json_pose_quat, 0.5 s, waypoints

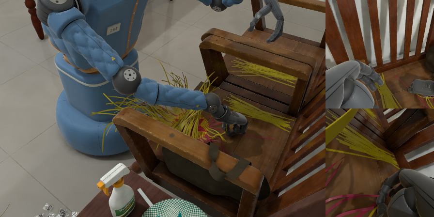R 766 31 0, 21 -7 -98, 57 82 7, 0, tips 17 42 106, 24 51 107, 6 45 63, -14 43 57. L 691 252 321, -20 -52 -83, -96 -6 26, 60, tips 17 -9 124, 27 -85 125, 6 -85 125, -16 -85 121. Camera 991 -699 859, -45 55 -71, 78 63 0
{"right": {"position": [0.766, 0.031, 0.000], "rotation": [0.112, 0.300, 0.947, 0.000], "gripper": 0.000, "thumb": [0.017, 0.042, 0.106], "index": [0.024, 0.051, 0.107], "middle": [0.006, 0.045, 0.063], "ring": [-0.014, 0.043, 0.057]}, "left": {"position": [0.691, 0.252, 0.321], "rotation": [0.270, 0.722, -0.629, 0.101], "gripper": 0.060, "thumb": [0.017, -0.009, 0.124], "index": [0.027, -0.085, 0.125], "middle": [0.006, -0.085, 0.125], "ring": [-0.016, -0.085, 0.121]}}

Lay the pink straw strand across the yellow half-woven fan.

{"right": {"position": [0.753, 0.025, -0.004], "rotation": [0.111, 0.300, 0.948, -0.002], "gripper": 0.001, "thumb": [0.018, 0.046, 0.104], "index": [0.024, 0.047, 0.106], "ring": [-0.013, 0.043, 0.057]}, "left": {"ring": [-0.016, -0.086, 0.121]}}
